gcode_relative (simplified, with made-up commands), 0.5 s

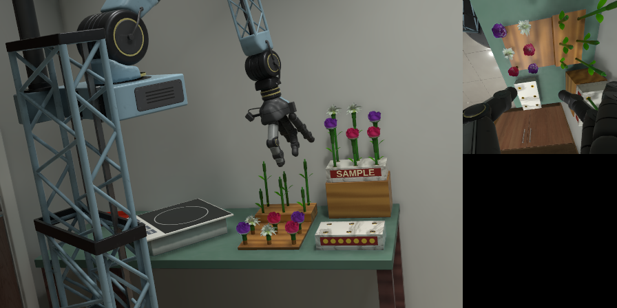R 552 -73 258, 8 -15 -99, 95 32 3, 80, tips 0 -57 176, 30 122 159, 0 47 178, -30 122 159. Camera -715 -1321 666, 63 75 -21, 74 -66 -13

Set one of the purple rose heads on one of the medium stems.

G91 G1 X-14.4 Y-18.7 Z-67.9 A-2.8 B-0.9 C-19.5 S62.3
M100 (thumb) 0.0 7.9 -0.4
M100 (index) 0.0 -1.8 1.2
M100 (middle) 0.0 -9.7 -1.4
M100 (ring) 0.0 -1.8 1.2
